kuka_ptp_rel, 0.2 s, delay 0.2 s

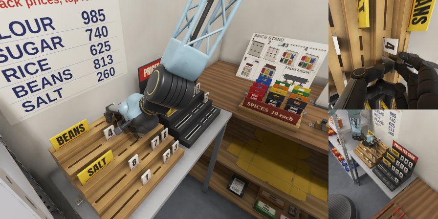R joints 43 53 35 123 31 -37 -46, 738 -164 957, 62 -17 -77, 74 -22 64, 0, tips 0 8 164, 30 51 178, 0 30 179, -30 -25 119. Torso joints 658. Camera 456 196 1364, 29 -74 -61, -93 -37 1

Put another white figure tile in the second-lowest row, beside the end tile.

PTP_REL {A1 0.36, A2 -3.64, A3 0.29, A4 1.66, A5 1.52, A6 1.77, A7 0.11}
